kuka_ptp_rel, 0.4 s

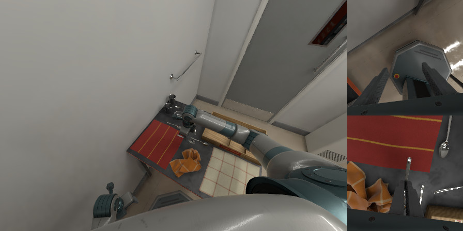R joints 34 33 -54 112 48 -103 11, 490 -179 879, -1 0 -100, 75 -67 0, 5. L joints -33 5 -6 133 3 -100 34, 195 222 776, -1 -2 -100, 44 -90 2, 83. Torso joints 869. Base. Head -12 50. Camera 127 -17 1590, 62 -13 -77, -21 -98 0

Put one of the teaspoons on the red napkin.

R: PTP_REL {A1 4.79, A2 -9.21, A3 -3.26, A4 -10.69, A5 -1.81, A6 0.75, A7 -0.48}
R: GRIP(0.1)
L: PTP_REL {A1 -0.06, A2 0.00, A3 -0.01, A4 0.03, A5 -0.02, A6 0.05, A7 0.00}
